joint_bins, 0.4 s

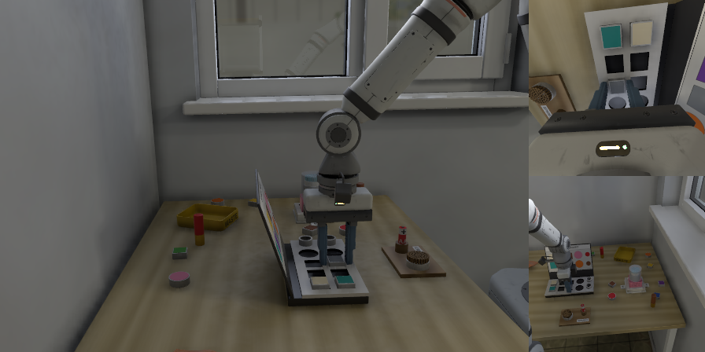R joints 4 13 126 0 40 -101, 458 -25 34, 0 0 -100, 99 12 0, 34. Torso joints 324. Base. Camera 507 719 377, 10 -96 -25, -100 -9 -2

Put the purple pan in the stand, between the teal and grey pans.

143 125 115 123 143 117 102 128 128 128 128
